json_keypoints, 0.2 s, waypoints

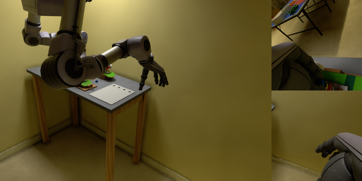R 307 -330 1006, 0 0 -100, 100 0 0, 96, tips 15 -12 123, 26 105 124, 5 106 125, -16 106 122, -40 102 103. L 243 307 879, 1 -1 -100, 53 85 0, 10, tips 15 -34 124, 22 -60 126, 5 -58 125, -12 -42 56, -28 -39 51. Base. Camera -280 -875 1348, 61 67 -43, 76 -64 8
{"right": {"points": [306.7, -329.9, 1126.3, 248.9, -330.2, 1006.3, 364.9, -330.2, 1006.4], "thumb": [15.0, -12.1, 123.1], "index": [25.9, 105.4, 124.4], "middle": [5.0, 106.3, 125.3], "ring": [-16.1, 106.2, 121.7], "little": [-39.7, 102.0, 103.2]}, "left": {"points": [241.6, 308.4, 999.1, 251.1, 319.9, 879.1, 235.3, 294.5, 879.1], "thumb": [14.8, -34.0, 124.4], "index": [21.6, -59.6, 125.5], "middle": [5.0, -58.3, 124.9], "ring": [-11.7, -41.7, 56.4], "little": [-27.6, -39.4, 51.5]}, "base": [0.0, 0.0, 0.000]}

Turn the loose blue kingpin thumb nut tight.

{"right": {"points": [306.4, -329.3, 1125.9, 248.4, -329.3, 1005.9, 364.4, -329.3, 1005.9], "thumb": [15.0, -12.0, 123.1]}, "left": {"points": [242.3, 308.4, 999.2, 247.6, 316.5, 879.1, 236.5, 299.9, 879.2], "thumb": [15.3, -46.8, 120.5], "index": [20.6, -51.1, 122.8], "middle": [5.0, -52.3, 122.9], "ring": [-11.7, -42.7, 55.4], "little": [-27.4, -39.5, 51.1]}}
